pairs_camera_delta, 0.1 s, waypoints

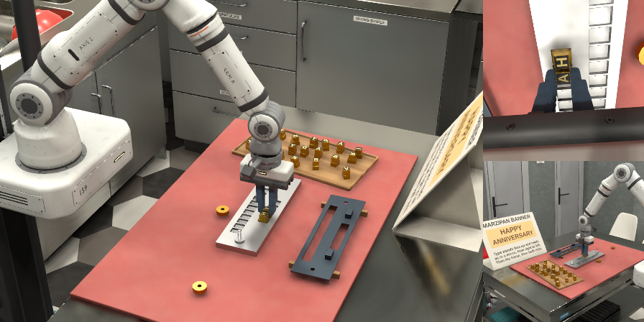R 58 106 1825, 2 85 53, -92 -19 34, 15. Base. Camera 1982, -2 -85 -53

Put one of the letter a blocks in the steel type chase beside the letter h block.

position x=+0 y=+0 z=+0 rotation rx=-0.2 ry=-0.2 rz=+0.0 grip=+8 | base forward=+1 left=+0 turn_left=+0.0
